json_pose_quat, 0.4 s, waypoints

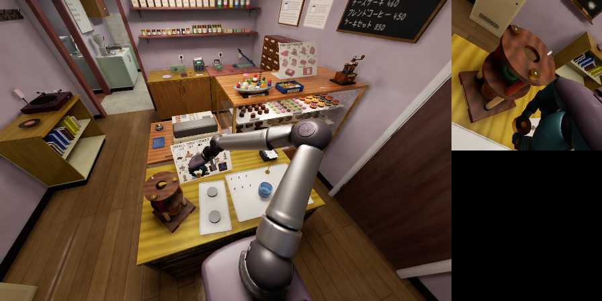R 515 120 342, 5 -2 -100, 24 97 -1, 12, tips 16 28 124, 16 65 125, 7 44 63, -10 42 56, -22 41 51. Base. Camera 21 128 979, 68 -22 -70, -30 -95 0
{"arm": {"position": [0.515, 0.120, 0.342], "rotation": [0.026, 0.121, 0.992, -0.006], "gripper": 0.012, "thumb": [0.016, 0.028, 0.124], "index": [0.016, 0.065, 0.125], "middle": [0.007, 0.044, 0.063], "ring": [-0.010, 0.042, 0.056], "little": [-0.022, 0.041, 0.051]}, "base": [0.000, 0.000, 0.000]}

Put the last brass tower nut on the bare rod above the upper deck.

{"arm": {"position": [0.564, 0.269, 0.384], "rotation": [0.014, 0.047, 0.999, 0.000], "gripper": 0.000, "thumb": [0.016, 0.042, 0.120], "index": [0.017, 0.051, 0.121], "middle": [0.007, 0.044, 0.064], "little": [-0.021, 0.041, 0.052]}}
